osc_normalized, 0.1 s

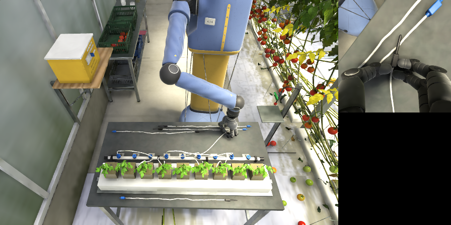R 602 145 782, 0 0 -100, 67 74 0, 6, tips 0 -18 158, 15 16 159, -15 5 160. Base. Camera 1507 -84 2056, -63 -13 -77, -15 99 -4

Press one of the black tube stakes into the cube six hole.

[0.000, 0.000, 0.000, 0.000, 0.000, 0.000, 0.96, 0.000, 0.018, -0.006, 0.000, -0.016, -0.008, 0.000, -0.019, -0.006, 0.000, 0.000, 0.000]
